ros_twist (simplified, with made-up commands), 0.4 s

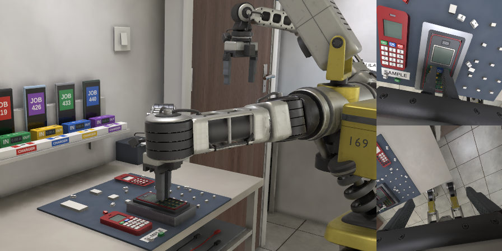R 401 -44 332, 0 0 -100, 0 -100 0, 110. L 323 339 60, 0 0 -100, 23 -97 0, 13. Base. Camera -486 1020 466, 71 -67 -20, -68 -73 2

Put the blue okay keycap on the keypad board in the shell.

right_twist: {linear: {x: 0.000, y: 0.000, z: 0.000}, angular: {x: 0.00, y: 0.00, z: 0.00}}
right_gripper: {position: 0.110}
left_twist: {linear: {x: -0.001, y: 0.003, z: -0.007}, angular: {x: 0.00, y: 0.00, z: 0.00}}
left_gripper: {position: 0.011}
cmd_vel: {linear: {x: 0.000, y: 0.000}, angular: {z: 0.000}}
